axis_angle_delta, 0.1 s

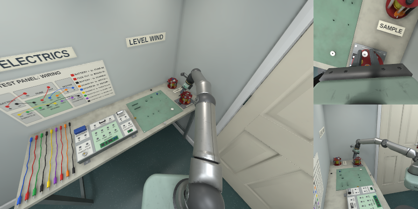R 804 -55 104, 19 29 -94, 83 -55 0, 23. Head 2 45. Camera 14 153 719, 70 3 -71, 4 -100 0

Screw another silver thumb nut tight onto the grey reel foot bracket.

position: 0.0 0.0 0.0; rotation: -0.01 0.02 -1.00 11.2; gripper: 0.4
